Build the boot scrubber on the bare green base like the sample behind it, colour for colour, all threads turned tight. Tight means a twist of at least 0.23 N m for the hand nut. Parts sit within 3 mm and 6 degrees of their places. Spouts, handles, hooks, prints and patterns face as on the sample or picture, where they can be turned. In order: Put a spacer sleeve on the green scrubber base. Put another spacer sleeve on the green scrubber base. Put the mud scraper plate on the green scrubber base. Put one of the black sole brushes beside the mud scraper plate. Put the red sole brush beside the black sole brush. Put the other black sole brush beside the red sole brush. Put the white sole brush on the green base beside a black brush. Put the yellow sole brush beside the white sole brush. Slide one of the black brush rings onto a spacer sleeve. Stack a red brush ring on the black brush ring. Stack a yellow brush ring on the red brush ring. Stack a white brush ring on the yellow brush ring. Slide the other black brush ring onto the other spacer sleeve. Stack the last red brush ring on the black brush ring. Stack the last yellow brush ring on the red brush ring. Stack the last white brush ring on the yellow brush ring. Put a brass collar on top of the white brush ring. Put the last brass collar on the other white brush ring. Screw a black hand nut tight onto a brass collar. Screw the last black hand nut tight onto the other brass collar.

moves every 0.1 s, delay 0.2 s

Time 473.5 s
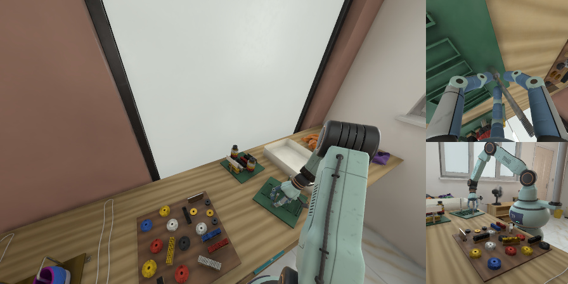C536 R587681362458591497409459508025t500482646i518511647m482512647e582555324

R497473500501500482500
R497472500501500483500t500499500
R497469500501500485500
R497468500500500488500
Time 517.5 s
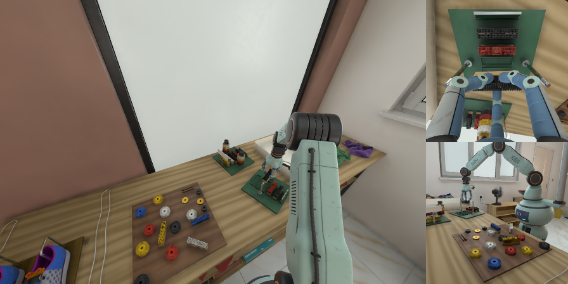C536 R585667396500600500404500472020t500484645i513505644m480512647e563552329

Ri494501498m511492495
hold
hold
hold
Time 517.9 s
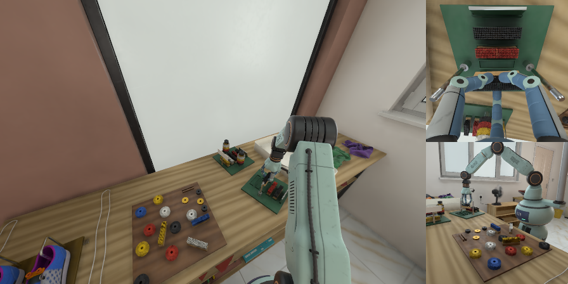C536 R585672396500600501404500472020t500484645i513505644m479512647e564556332

R501508499499502496500
R501517498498503492500
R500521497499503492500
R501518498499502494500
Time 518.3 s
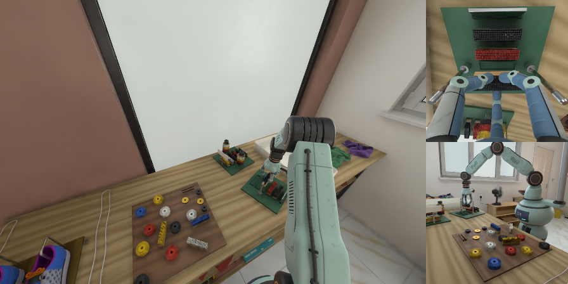C536 R586674396504600499404504473020t500484645i513505644m479512647e563556332

R501515498
R500510499500501499500
R498505500
R496504500
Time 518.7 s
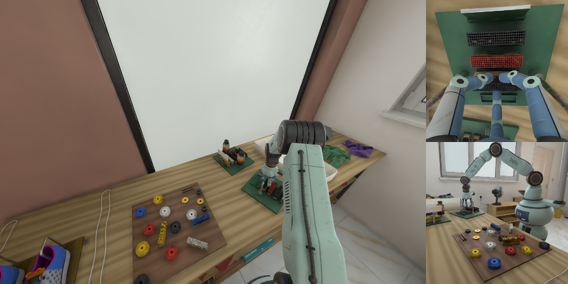C536 R586682395511599498404510476020t500484645i513505644m479512647e561561335

R499505499502500504500i493502498m511491495
R503506498505500508500
R505505498505500509500
R504503499503500507500
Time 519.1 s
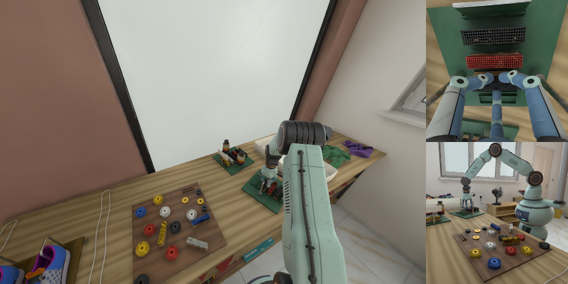C536 R586684395507600500403507477020t500484644i513505643m479512647e562561336

R502502500502500505500
R500501500
R500501500500500500500i493503498
hold
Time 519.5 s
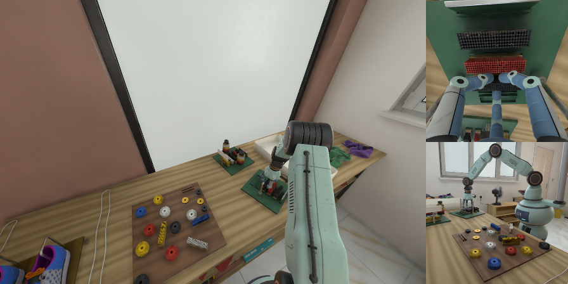C536 R587685394498600505403499476020t500484644i513505644m479512647e566561335

hold
R499500500t500503499i496501499m509493496
Rt500501500i498501500m503498499
R499499501t500499500i501501500m499501500
R500497501t500497500i503502500m497502500
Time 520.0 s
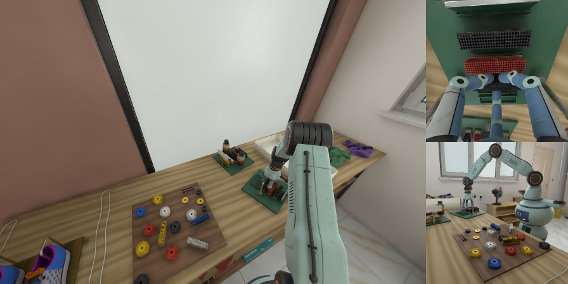C536 R586685394499600504403500476020t500484644i513505644m479512647e566561335

R500488501t500496500i504503500m497502500
R500477500i503502500
R500463499t500497500i503502501m500500499
R499453499t500497501i504503502m502499500
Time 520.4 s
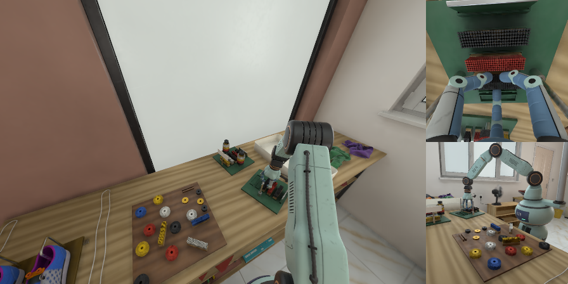C536 R586683395499600504403500476026t500481645i515506644m476513647e566560334

R496448498500501500500t500496501i504504502m502499500
R491447495499503500500t500496501i504504502
R480454488499506500500t500497501i503503501
R470462482499508500500t500494501i505504501m497502500
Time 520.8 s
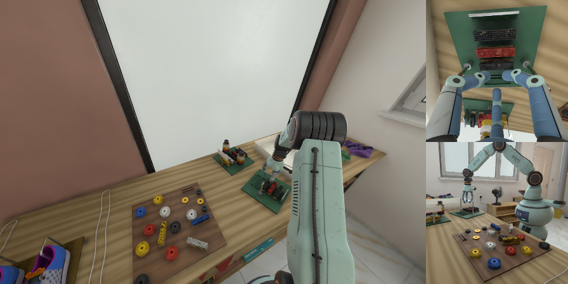C536 R585664394499600505403500477031t500478646i519509645m477513647e563549326

R461477476499510501500
R456492473499512501500
R455503472499513500500
R454509472498513500500i501501500
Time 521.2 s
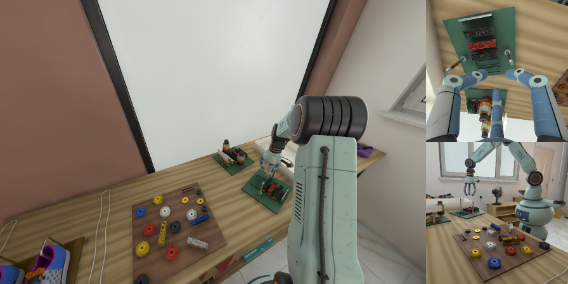C536 R573648387499600504401499488040t500472647i524513646m475514647e555536315

R454511472498513501500
R456511472499513501500
R455512471499513500500
R455512471499512500500
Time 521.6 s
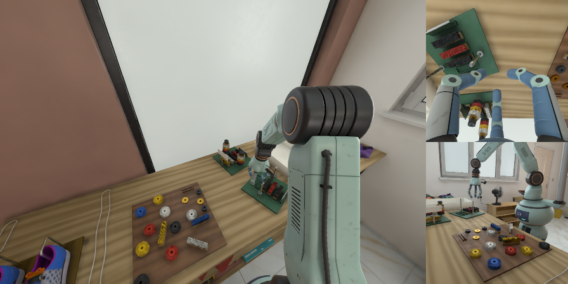C536 R554651374500600503400499508043t500470647i525515647m474515647e546531308

R456511471499512501500
R457511470499513501500
R456512469499513501500
R456511469499512500500
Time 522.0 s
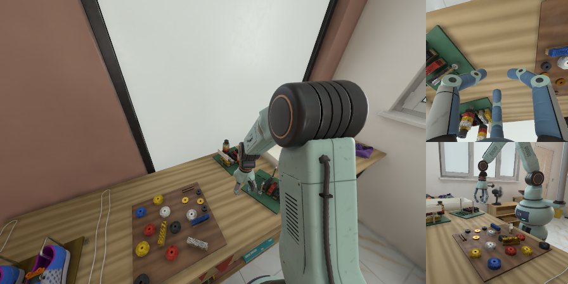C536 R534656362500600502404499527043t500470647i526515647m474515647e538528304

R457511468499513500500
R458511468499513501500
R459512466499512501500
R461512465499512500500
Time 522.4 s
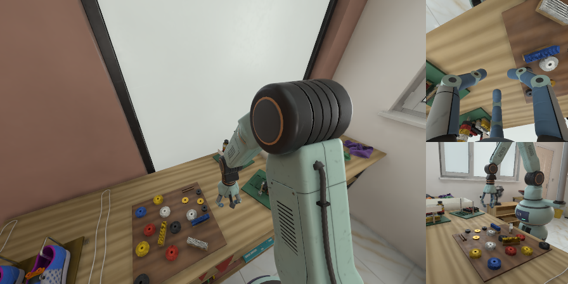C536 R515661348501600502411500545043t500470647i526515647m474515647e530527300

R462511463500512500500
R463511463500512501500
R464512463499511501500
R469513467499510500500
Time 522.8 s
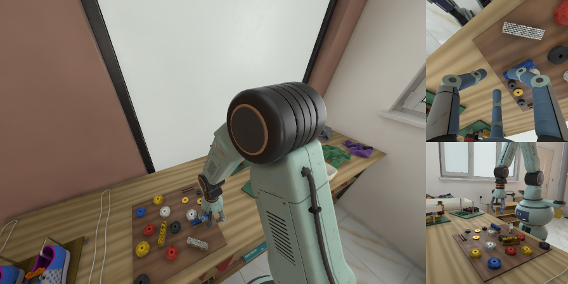C536 R497666333501600501420500560043t500470647i526515647m474515647e520528297

R479514477499507500500
R489514489499504501500
R496509497
hold
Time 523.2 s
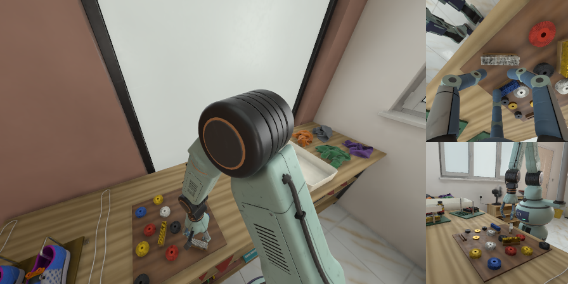C536 R484672319501600501429500571043t500470647i526515647m474515647e511530295

hold
hold
R500500500
hold
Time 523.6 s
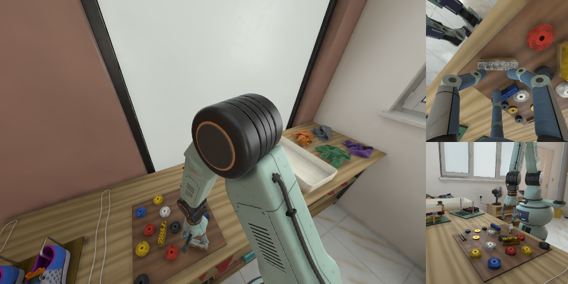C536 R483674318500600500431500572043t500470647i526515647m474515647e509532296

hold
R499507496
R497515492
R497521491
R498523493t500505500i496497500m505497500
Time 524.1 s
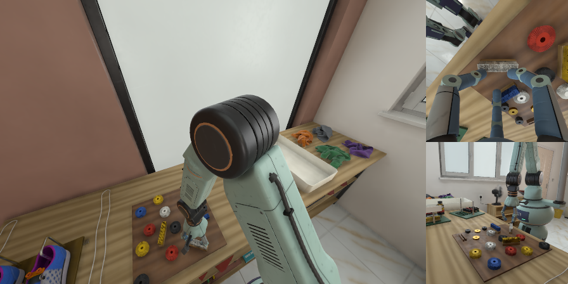C536 R483676317500600500431500572043t500470647i526515647m474515647e508532296

R499521496t500504499i496498499m505497498
R499516498t500505500i496498500m505497500
R500509500t500505500i496498500m505497500
R500504500
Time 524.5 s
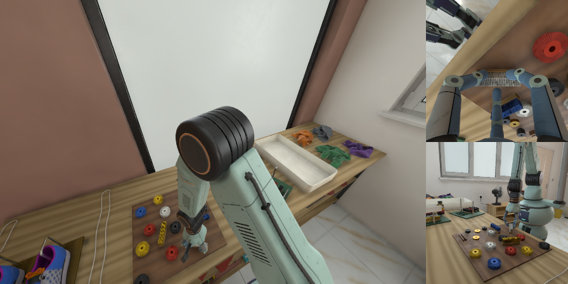C536 R482685314500600500431500572036t500474646i523513646m478513646e501539300

Rt500505500i496498500m505497500
Rt500499500i496498500m500500499
Ri495497500m500500499
Rt500504498i496498498m506496497
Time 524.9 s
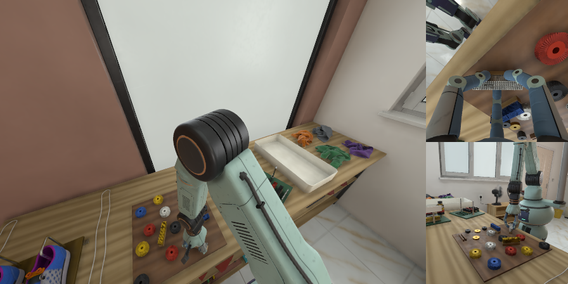C536 R482687314500600500431500572029t500478647i520511647m480511647e499541302

Rt500509497i492496496m511494496
Rt500511496i490495494m514492494
R500498500
R501489501t500507497i492498496m513491494
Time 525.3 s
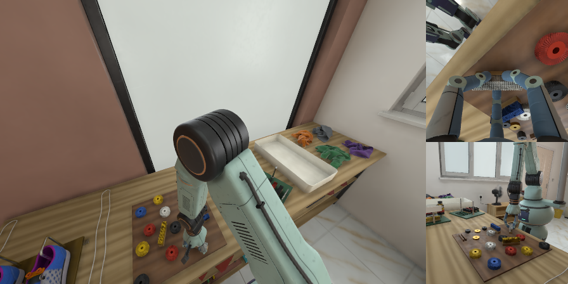C536 R482687314500600500431500572025t500480646i517508646m480511647e500541302

R504478505500499500500t500505498i493500498
R513472516500496500500i493501498
R522472528500492500500i493502498
R529479538500489500500
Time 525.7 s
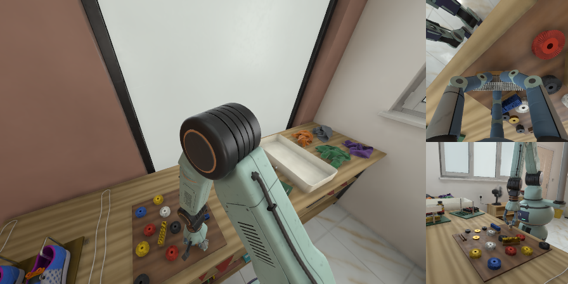C536 R483680316500600500430500571022t500482645i515506644m481512647e503537299

R532488542500488500500
R534493543500488500500
R536495542500487500500
R538496540500487499500i493503498m513490494
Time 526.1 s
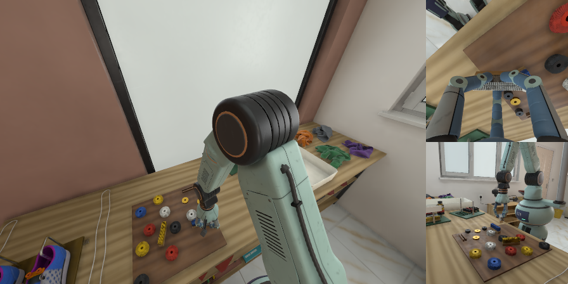C536 R496672332499600500419500559022t500482645i515507644m480512647e516532301

R540496539501487499500
R542495540501487500500
R541495539500486500500t500506498i494498497m514492494
R542495537500486499500
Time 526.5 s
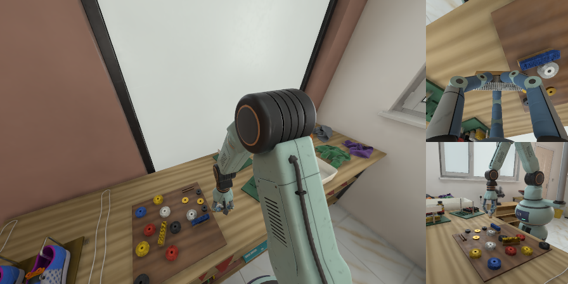C536 R513670350499600500409499542022t500482645i515507644m480511647e526533308

R543495537501486499500
R543495536501486499500
R543496535501486500500
R543496534500487500500
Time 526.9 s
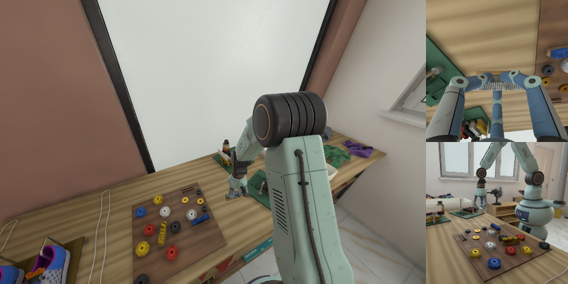C536 R532667366500600500402500522022t500483645i515506644m481512647e535535314

R544495535500487499500
R544495535501486499500i493500498m512491494
R543495534501486500500
R544497535500486500500
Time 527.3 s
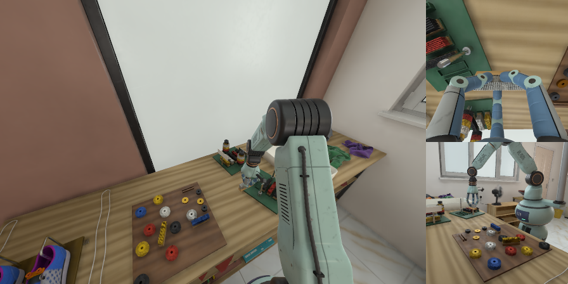C536 R551665382500600499400500501021t500483645i515506644m481512647e545540321

R543500534500487500500
R540506532501487500500i492501497m512490494
R536513528501489499500
R522518517501493499500
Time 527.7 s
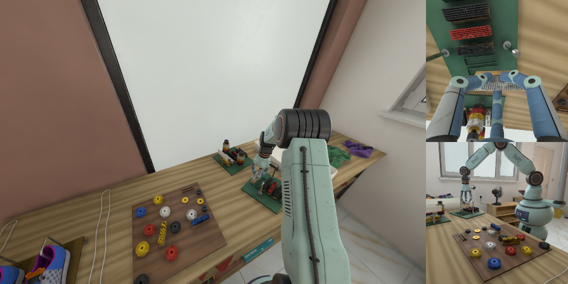C536 R570664397499600499402499480021t500483645i515506644m481512647e554549328

R508519507
R500512501
hold
hold
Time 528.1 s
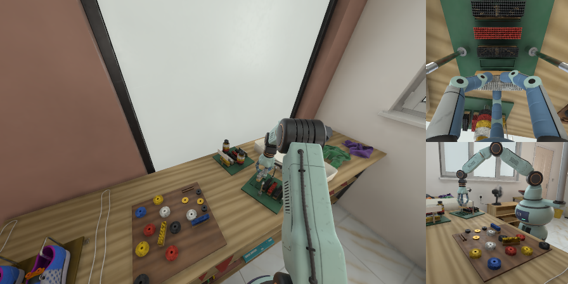C536 R578672403500600500404500472021t500483645i514506644m480511647e560559334

hold
hold
R500508499501500496500i493502498
R501516497501501492500
R501520497501501491500
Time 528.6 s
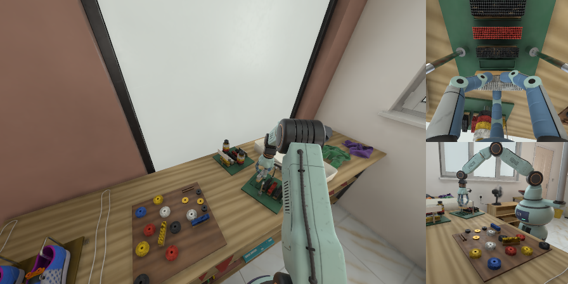C536 R578672403500600500404500472021t500483645i514506644m480511647e560559335

R501519498500501493500
R501515499500500496500
R500510499
R498505500
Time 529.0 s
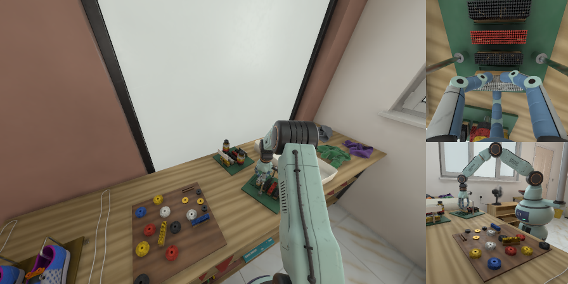C536 R579680402511599501404511473022t500483645i514507644m480511647e558562337

R497504499
R499505499502500504500
R503506498505500508500
R505505498505500509500
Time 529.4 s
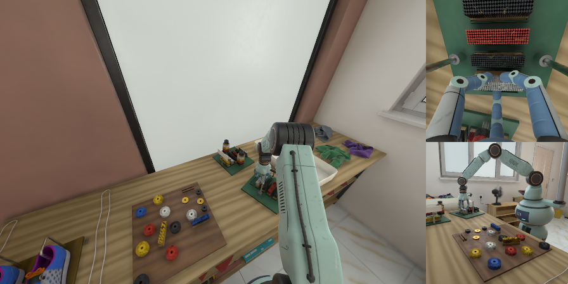C536 R579683402513599501405512473022t500483645i514507644m480511647e557563338

R504504499503501508500
hold
hold
hold
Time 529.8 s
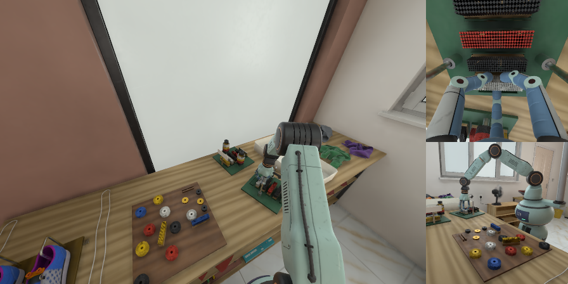C536 R580685401501600507404503474021t500483645i514507644m480511647e561563337

Rt500503499i496501499m506495497
R499500500t500499500i500501500m501500500
R499499501t500498500i502501500m498501500
R500497501t500496500i504502500m497502500
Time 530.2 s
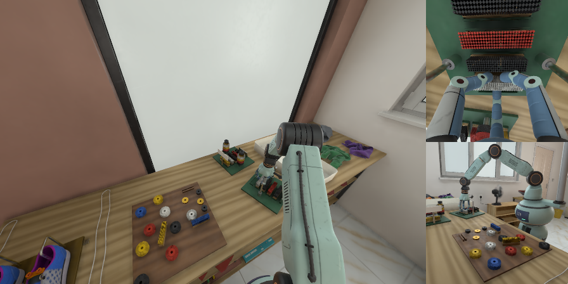C536 R580685401500600507403502474022t500483646i514507644m479512647e562563337

R500488500t500496500i504503500m497502499
R499477500
R498464499500499500500t500497500i503502501m500500499
R495454497t500497501i503503502
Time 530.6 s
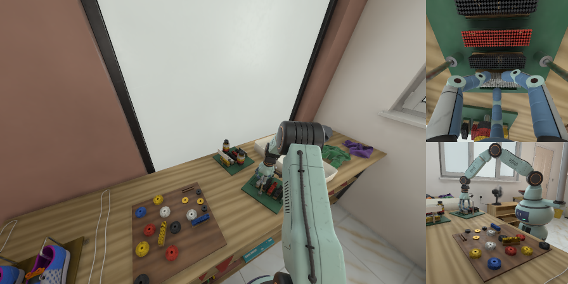C536 R579681401500600507403502474030t500479646i518509644m476514647e562562336

R487453493500498500500t500497501i503503502m501499500
R477456488499496500500t500494501i505504502m498501500
R467466483499494500500i505503501
R459478479499493500500i504503500m498501500
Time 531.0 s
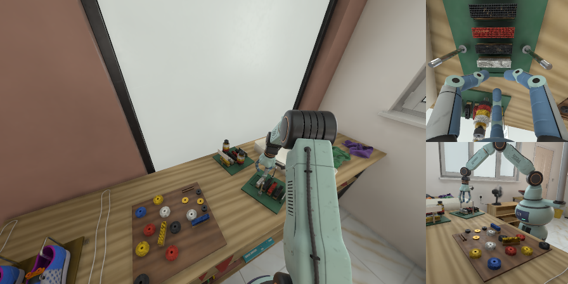C536 R575662399500600508404502471035t500475646i521512646m476514647e558550329

R455490477499492499500
R453498475499491499500i501501500
R453504475499491500500
R453506475499492500500
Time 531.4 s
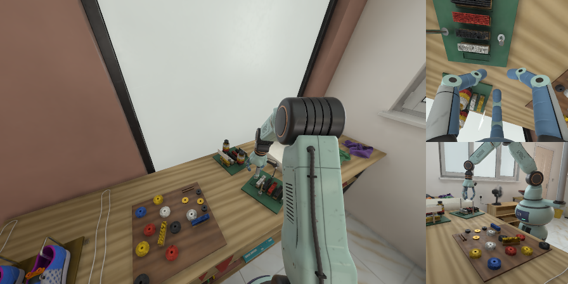C536 R557654390501600507408503461043t500471647i525515646m474515647e549539319

R453507475498492500500
R452506475498492500500
R453506475499492500500
R452506475499491500500
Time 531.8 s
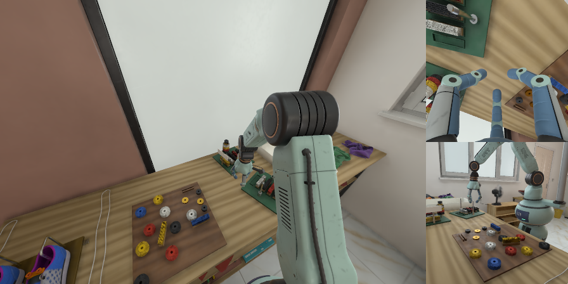C536 R536657379501600505414503450043t500471647i526515647m474515647e540535314

R453506475499491500500
R454506476499492501500
R452507474499492501500
R452507475499492500500
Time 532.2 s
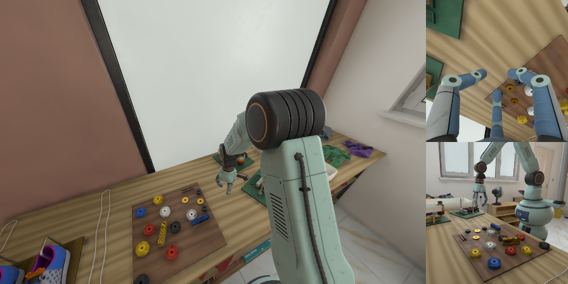C536 R516660368501600504421503439043t500471647i526515647m474515647e531533310

R453506475499492500500
R454506475499492500500
R453506475499491501500
R452506475499491501500
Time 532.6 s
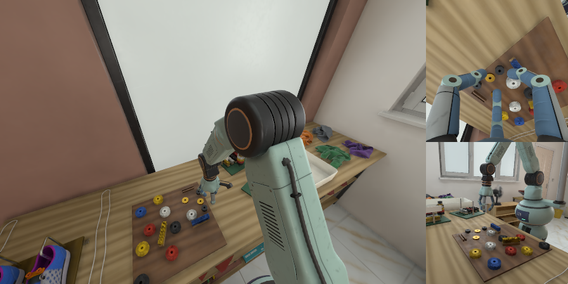C536 R495662357501600503429503430043t500471647i526515647m474515647e521533306

R452507475499492500500
R453507475499492500500
R454506475499492501500
R454506475499492501500
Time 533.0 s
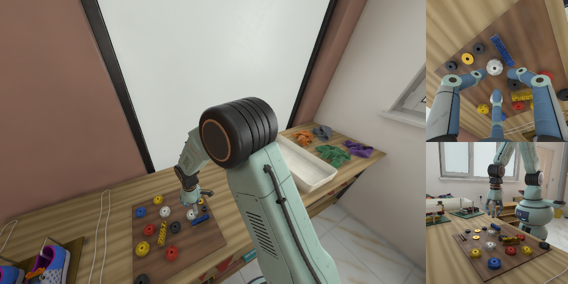C536 R474665345501600502439502421043t500471647i526515647m474515647e510535303

R452507475499491500500
R453508475499491500500
R455509476499492501500
R459509478499493501500
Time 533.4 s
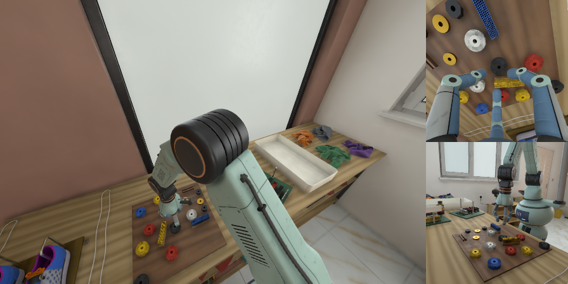C536 R453668334501600501449502414043t500471647i526515647m474515647e499540300

R473511486499495501500
R486512493
R495508498
hold
